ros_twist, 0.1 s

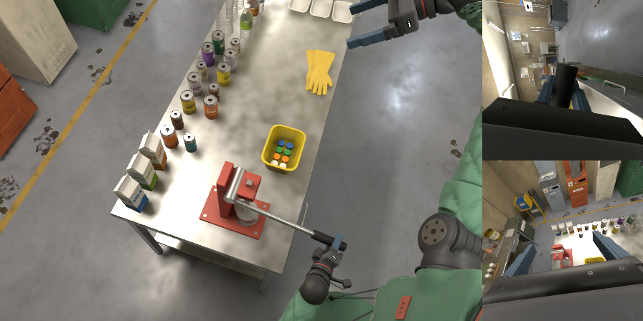R 510 -485 871, 82 15 -55, 11 -99 -10, 110. L 328 -234 219, -19 -94 -29, 26 23 -94, 31. Camera 549 170 1410, 14 -43 -89, -94 -33 2

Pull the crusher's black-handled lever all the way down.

right_twist: {linear: {x: 0.001, y: 0.000, z: 0.000}, angular: {x: 0.00, y: 0.00, z: 0.00}}
right_gripper: {position: 0.110}
left_twist: {linear: {x: 0.000, y: 0.000, z: 0.000}, angular: {x: 0.00, y: 0.00, z: 0.00}}
left_gripper: {position: 0.026}
